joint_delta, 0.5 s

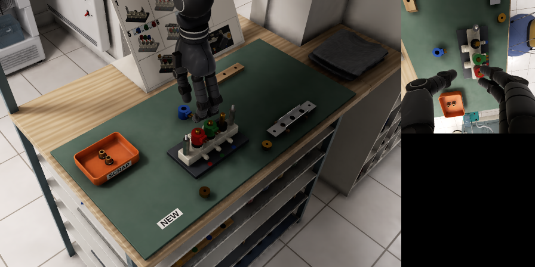R joints 120 16 -117 98 -68 28 6, 760 1 151, -5 0 -100, -96 28 5, 49, tips 0 -36 177, 15 35 178, -15 35 179. Torso joints 605. Base. Camera 297 534 785, 44 -54 -72, -75 -66 4

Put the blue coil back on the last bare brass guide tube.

R473500443399512508395501t500500500i500501500m500500500 B500500500
